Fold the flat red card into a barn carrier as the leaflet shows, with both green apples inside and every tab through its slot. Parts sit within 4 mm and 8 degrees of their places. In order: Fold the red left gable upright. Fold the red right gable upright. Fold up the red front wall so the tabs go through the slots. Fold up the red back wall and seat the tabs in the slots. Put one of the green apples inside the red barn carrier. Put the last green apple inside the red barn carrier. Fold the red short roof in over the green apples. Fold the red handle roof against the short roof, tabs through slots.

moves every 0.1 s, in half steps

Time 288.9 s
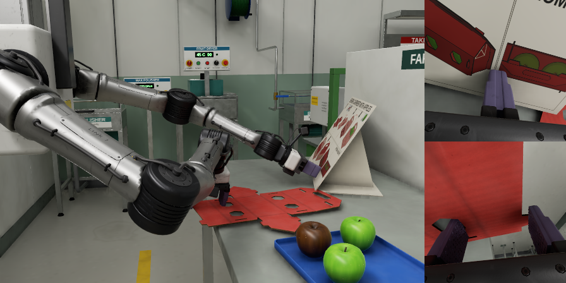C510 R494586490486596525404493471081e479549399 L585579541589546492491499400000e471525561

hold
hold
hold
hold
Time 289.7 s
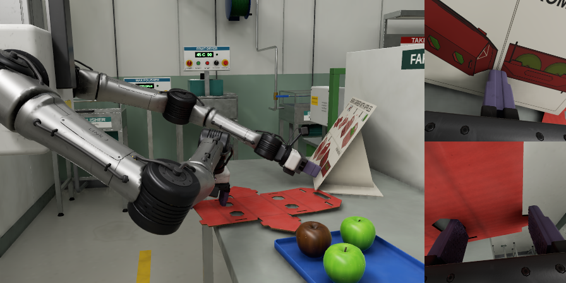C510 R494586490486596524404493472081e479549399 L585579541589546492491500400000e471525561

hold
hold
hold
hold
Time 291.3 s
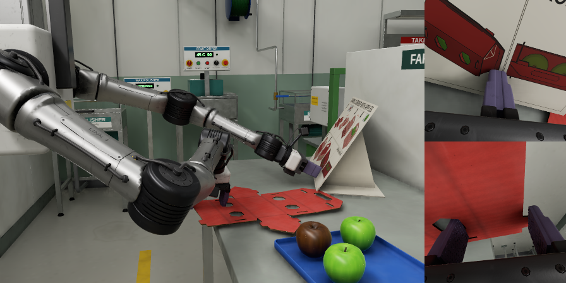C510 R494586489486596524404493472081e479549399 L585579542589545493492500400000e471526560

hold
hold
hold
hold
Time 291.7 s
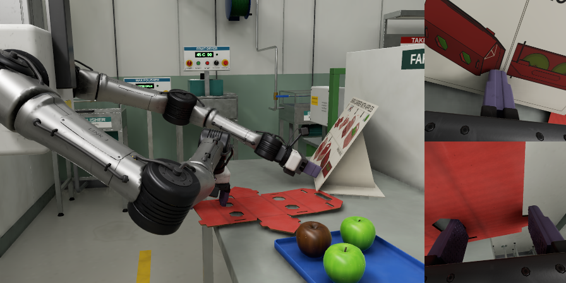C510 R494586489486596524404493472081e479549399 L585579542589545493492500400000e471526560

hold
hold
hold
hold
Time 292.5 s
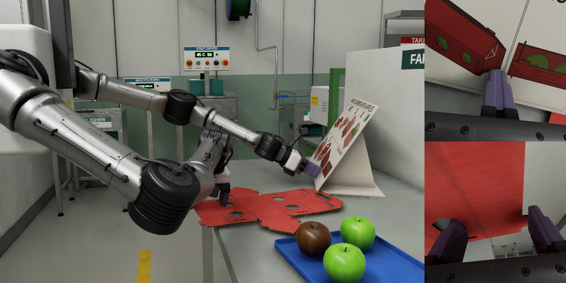C510 R494586489486596524404493472081e479549399 L585579542589545493492500400000e471526560

hold
hold
hold
hold
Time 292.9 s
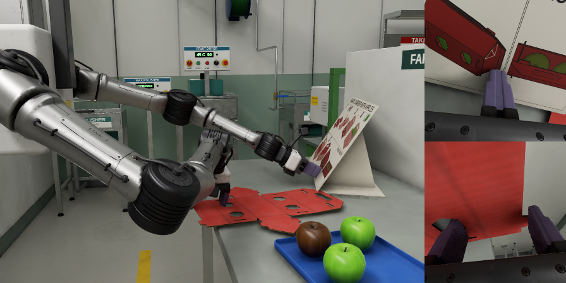C510 R494586489486596524404493472081e479549399 L585579542589545493492500400000e471526560

hold
hold
hold
hold
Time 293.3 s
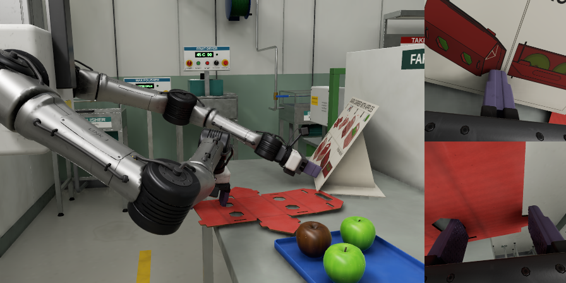C510 R494586489486596524404493472081e479549399 L585579542589545493492500400000e471526560

hold
hold
hold
hold
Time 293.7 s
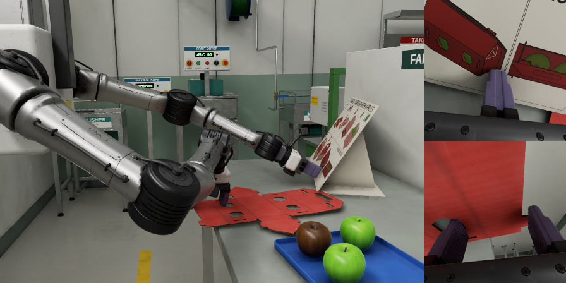C510 R494586489486596524404493472081e479549399 L585579542589545493492500400000e471526560

hold
hold
hold
hold
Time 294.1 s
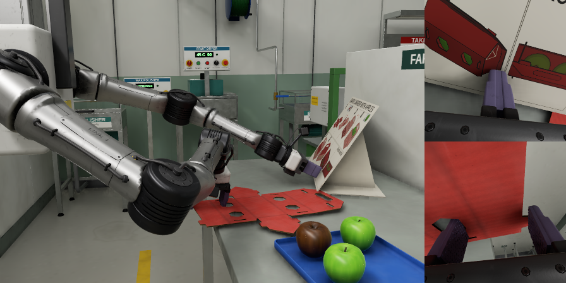C510 R494586489486596524404493472081e479549399 L585579542589545493492500400000e471526560

hold
hold
hold
hold
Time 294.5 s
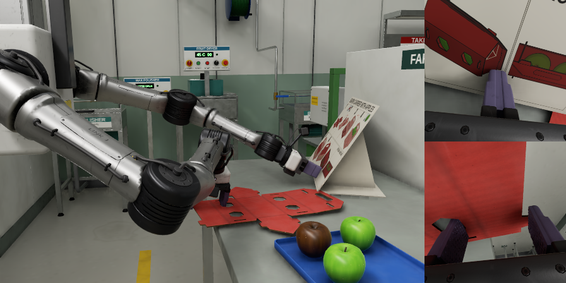C510 R494586489486596524404493472081e479549399 L585579542589545493492500400000e471526560

hold
hold
hold
hold
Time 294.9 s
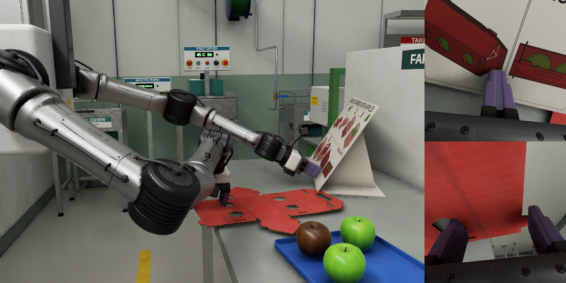C510 R494586489486596524404493472081e479549399 L585579542589545493492500400000e471526560

hold
hold
hold
hold
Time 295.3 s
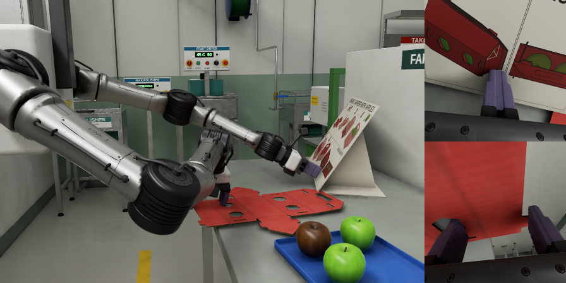C510 R494586489486596524404493472081e479549399 L585579542589545493492500400000e471526560

hold
hold
hold
hold
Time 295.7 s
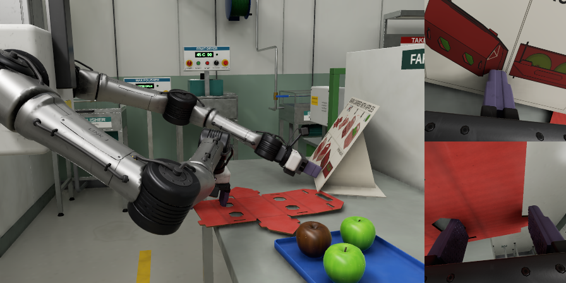C510 R494586489486596524404493472081e479549399 L585579542589545493492500400000e471526560

hold
hold
hold
hold
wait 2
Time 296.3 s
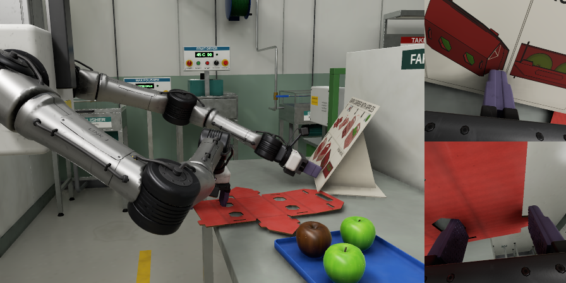C510 R494586489486596524404493472081e479549399 L585579542589545493492500400000e471526560

hold
hold
hold
hold
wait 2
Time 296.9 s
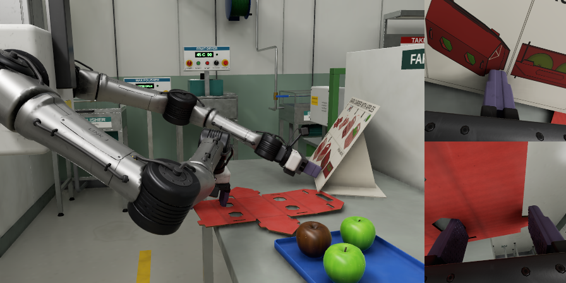C510 R494586489486596524404493472081e479549399 L585579542589545493492500400000e471526560

hold
hold
hold
hold
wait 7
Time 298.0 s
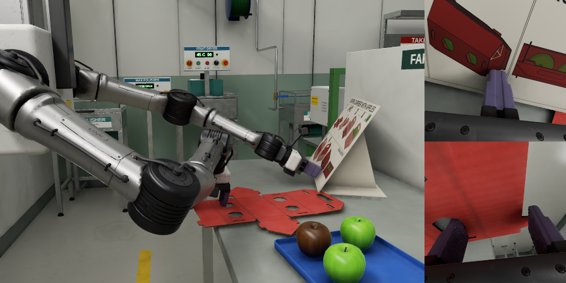C510 R494586489486596524404493472081e479549399 L585579542589545493492500400000e471526560

hold
hold
hold
hold
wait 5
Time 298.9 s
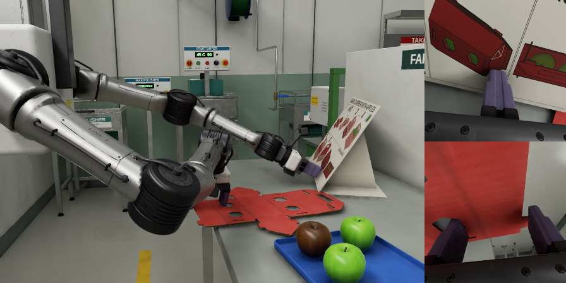C510 R494586489486596524404493472081e479549399 L585579542589545493492500400000e471526560

hold
hold
hold
hold
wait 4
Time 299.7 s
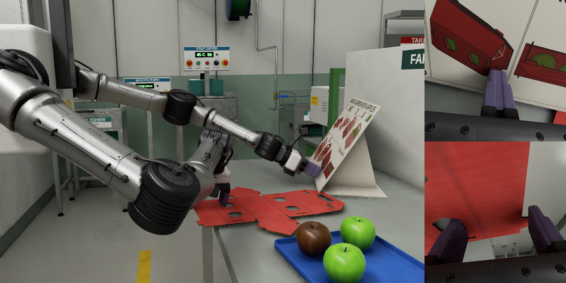C510 R494586489486596524404493472081e479549399 L585579542589545493492500400000e471526560

R498508494 L487498500
R503504498 L478490502500500500539
R506492498 L475486491503496500500
R512482493 L479486470508492501500
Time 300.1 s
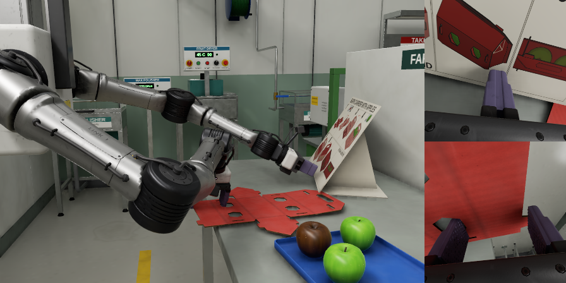C510 R495585489485596523404491473080e480549400 L582578541589546494493501400000e469524566

R520482464499508498500 L485490448511488501500
R523494436501512494500 L488496436512484503500
R520508428502512496500 L487500429512482503500
R514514443500508497500 L487500426515482503500
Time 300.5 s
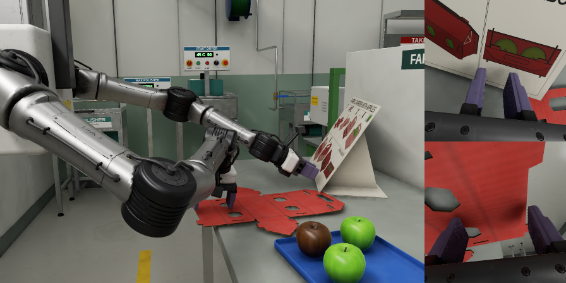C510 R499584479488596524402493479080e478547391 L579576529588547508504510401031e471523561

R509516470 L491500433515482503500
R505516493502502499500 L496500440512484503500
R501512502 L505508458508488501500
L514512479
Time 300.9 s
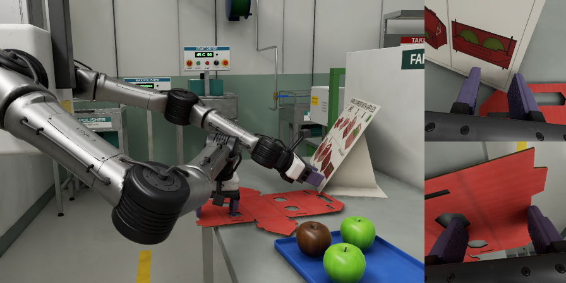C510 R500586475490596525402495482080e476547387 L578577516585547522515519403039e474524546

R498508501498500501500 L518510496
L513506500
L506506498
hold
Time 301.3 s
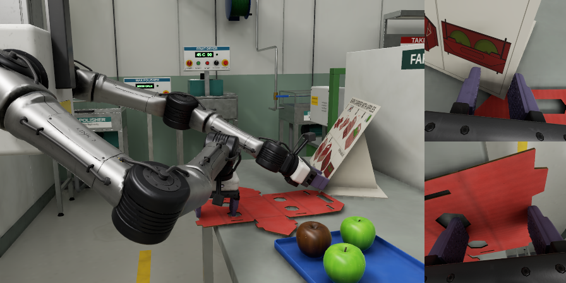C510 R500586475491596525402495482080e476547387 L581578515585547523515519403039e474527540

hold
hold
hold
hold
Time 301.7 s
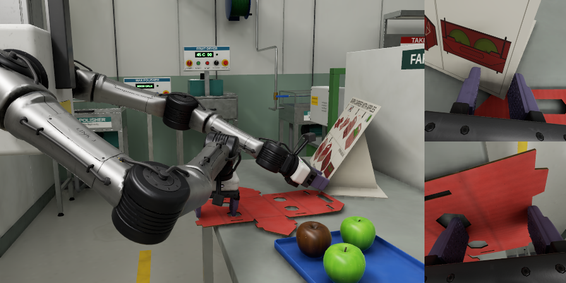C510 R500586475491597524402495482080e476547387 L581579515585547523515519403039e474527540

hold
hold
hold
R497506500
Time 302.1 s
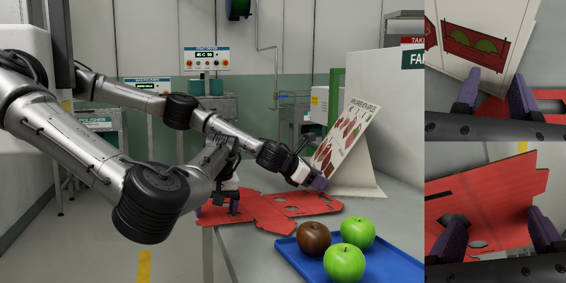C510 R500586475491596525402495482080e476547387 L581578515585547522515519403039e474527540

hold
hold
hold
hold
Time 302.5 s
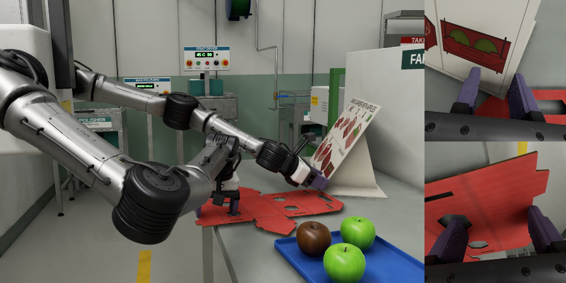C510 R500586475491596525402495482080e476547387 L581578515585547522515519403039e474527540

hold
hold
hold
hold
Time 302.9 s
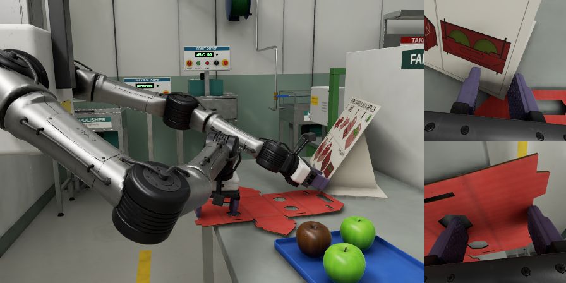C510 R501586475491596525402495482080e476547387 L581578515585547523515519403039e474527540

hold
hold
hold
hold
hold
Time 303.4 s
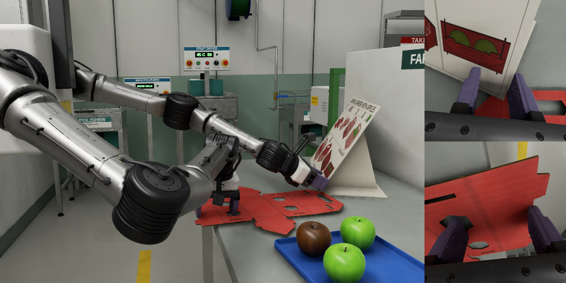C510 R501586475491596525402495482080e476547387 L581578515585547523515519403039e474527540

hold
hold
hold
hold
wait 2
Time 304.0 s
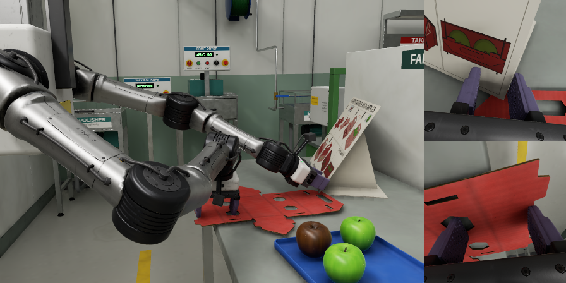C510 R501586475491596525402495482080e476547387 L581578515585547523515519403039e474527540

hold
hold
hold
hold
hold
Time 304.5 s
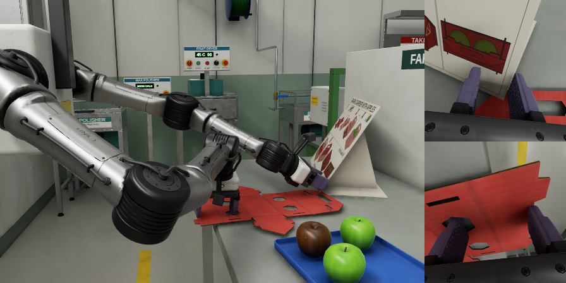C510 R501586475491596525402495482080e476547387 L581578515585547523515519403039e474527540

hold
hold
hold
hold
hold
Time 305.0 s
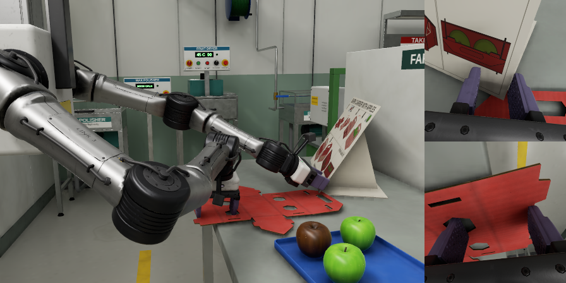C510 R501586475491596525402495482080e476547387 L581578515585547523515519403039e474527540

hold
hold
hold
hold
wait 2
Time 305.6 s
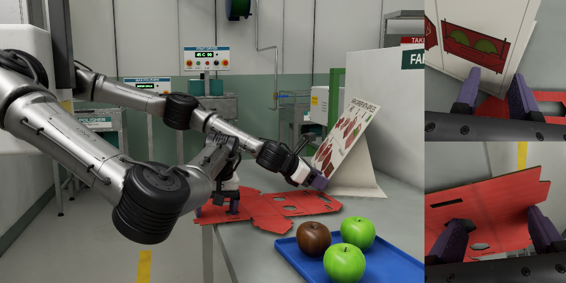C510 R501586475491596525402495482080e476547387 L581578515585547523515519403039e474527540

hold
hold
hold
hold
hold
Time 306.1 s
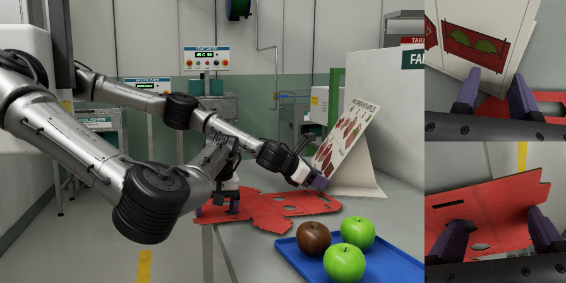C510 R501586475491596525402495482080e476547387 L581578515585547523515519403039e474527540

hold
hold
hold
hold
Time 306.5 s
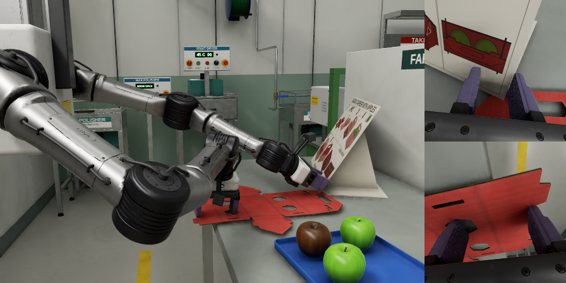C510 R501586475491596525402495482080e476547387 L581578515585547523515519403039e474527540

hold
hold
hold
hold
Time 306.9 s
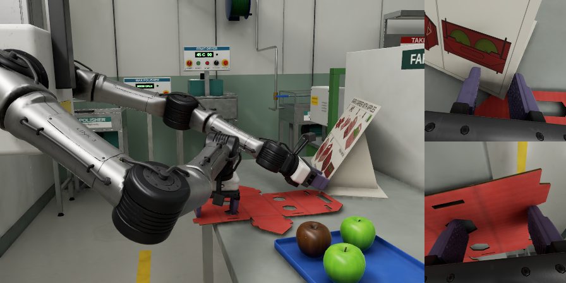C510 R501586475491596525402495482080e476547387 L581578515585547523515519403039e474527540

hold
hold
hold
hold
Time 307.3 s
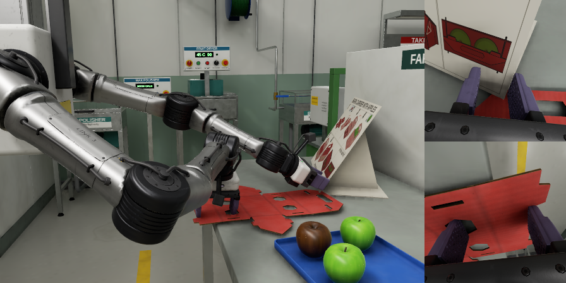C510 R501586475491596525402495482080e476547387 L581578515585547523515519403039e474527540

hold
hold
L500500500
hold
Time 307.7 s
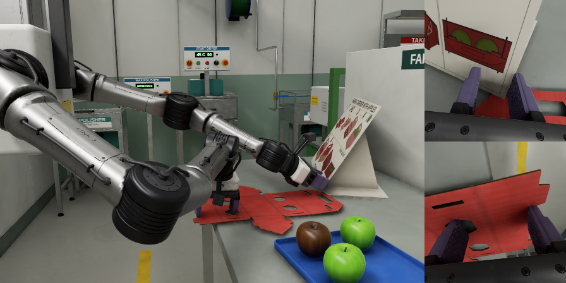C510 R501586475491596525402495482080e476547387 L581578515585547523515519403039e474527540

hold
L499500496
R498506497 L500500490500502500500
L500502487
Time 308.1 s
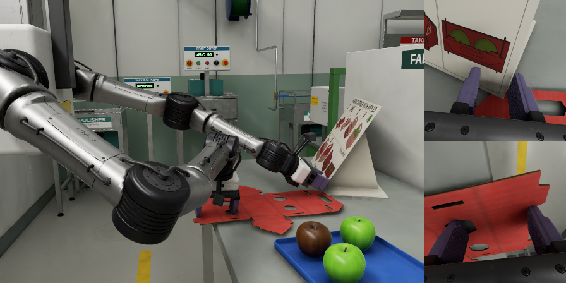C510 R501586475491596525402495481080e476547387 L581578515586547522515519403039e474527539

R496506495 L501502489
L504504489
R497508492 L508506494
L508508497
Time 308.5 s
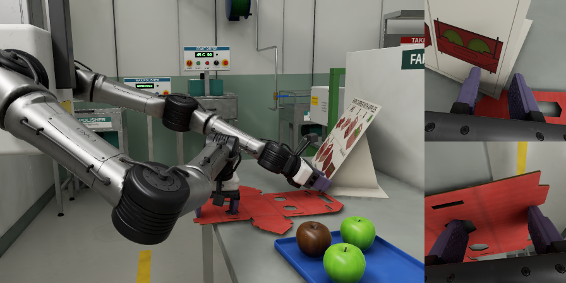C510 R500586475491596525402495481080e476547387 L582579513586547522514519403039e474528535

L508508497500502500482
R495508491 L506506498
hold
L500500500
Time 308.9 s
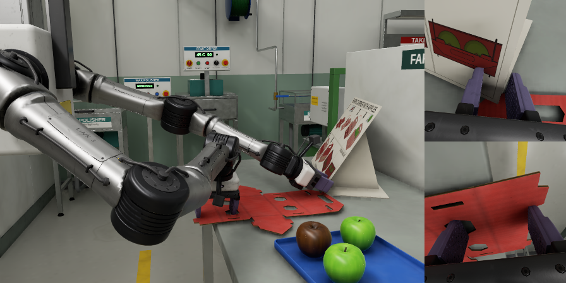C510 R500586475491596525402496481080e476547386 L584580513586547521513519403027e473529532

hold
L500502500
hold
hold
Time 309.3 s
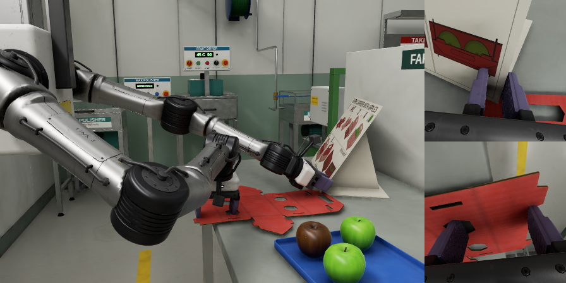C510 R500586475491596525402496481080e475547386 L584580513586547521514519403022e473529532

R497508492
hold
hold
hold
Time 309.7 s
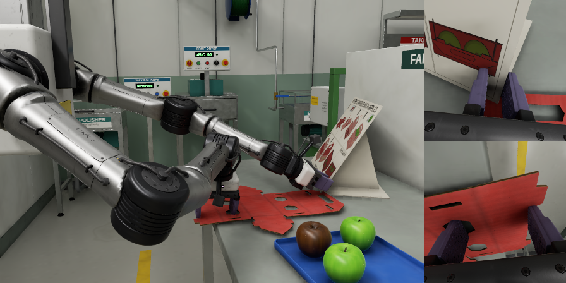C510 R500586475491596525402496481080e475547386 L584580513586547521513519403022e473529532

hold
hold
hold
L498502501
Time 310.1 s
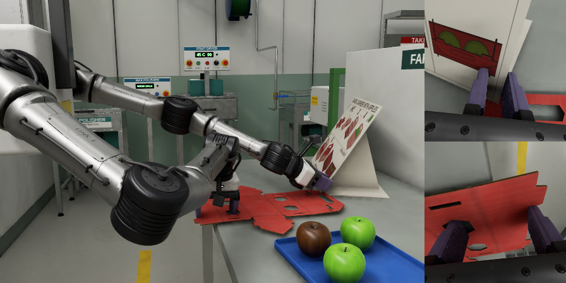C510 R500586474491596525402496481080e475547386 L584580513586547521514519403022e473529532

hold
hold
hold
hold
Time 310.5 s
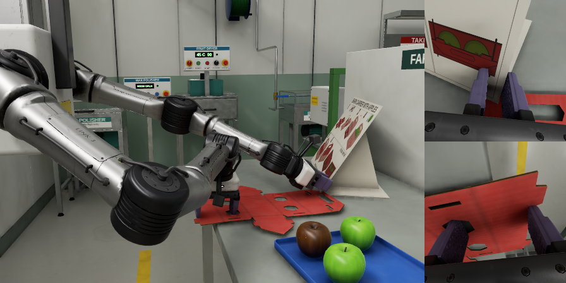C510 R500586474491596525402496481080e475547386 L584580513586547521513519403022e473529532

hold
hold
hold
hold
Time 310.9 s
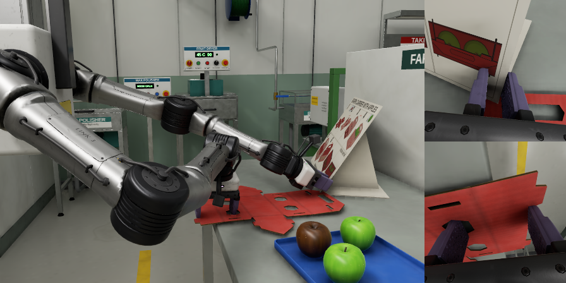C510 R500586474491596525402496481080e475547386 L584580513586547521514519403022e473529532

hold
hold
hold
hold
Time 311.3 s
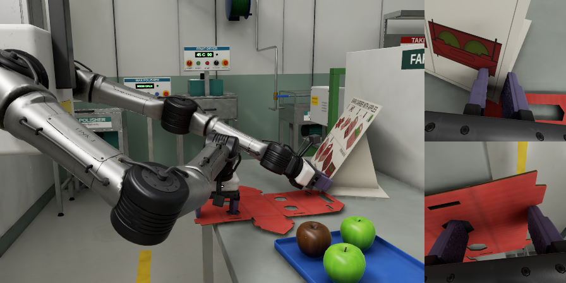C510 R500586474491596525402496481080e475547386 L584580513586547521514519403021e473529532

hold
hold
hold
hold
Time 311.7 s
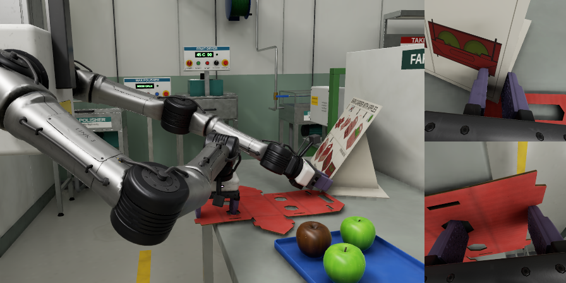C510 R500586474491596525402496481080e475547386 L584580513586547521514519403021e473529532

hold
hold
hold
hold
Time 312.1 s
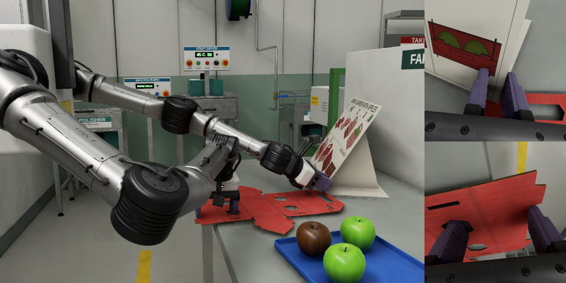C510 R500586474491596525402496481080e475547386 L584580513586547521514519403021e473529532

hold
hold
hold
hold
